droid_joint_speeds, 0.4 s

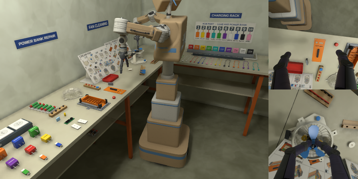R joints 106 40 -135 57 -69 31 0, 446 -479 1020, -6 3 -100, -30 95 5, 7, tips 0 -12 146, 0 12 147. L joints 114 43 -116 128 -72 7 82, 315 277 1049, 1 0 -100, 0 100 0, 126, tips 0 75 146, 0 -74 147. Torso joints 616. Base. Camera -251 1601 1587, 31 -84 -46, -94 -33 -4

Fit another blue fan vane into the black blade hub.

[-0.02, 0.00, 0.01, 0.00, 0.02, -0.01, 0.00, 1.00, 0.000, 0.000, 0.000, 0.000, 0.000, 0.000, 0.00, 0.00, 0.00, 0.00, 0.00, 0.00, 0.00, 0.00, 0.000, 0.000, 0.000, 0.000, 0.000, 0.000, 0.000, 0.000, 0.000, 0.000]
